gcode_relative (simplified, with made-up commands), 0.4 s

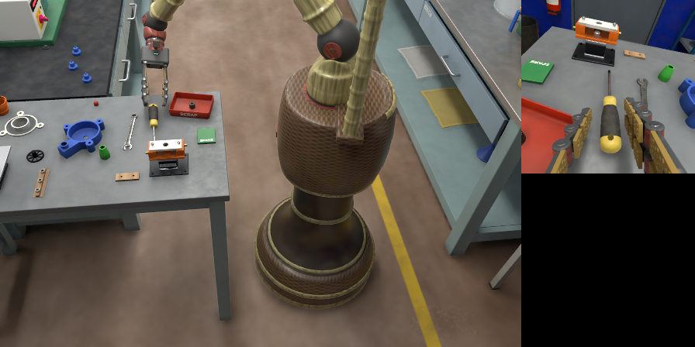R 618 40 914, -14 82 -56, 93 30 21, 47. Base. Camera 140 1290 1974, 6 -67 -74, -99 -11 2

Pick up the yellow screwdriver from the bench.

G91 G1 X1.2 Y7.8 Z-9.5 A0.0 B0.1 C-0.5 S46.6
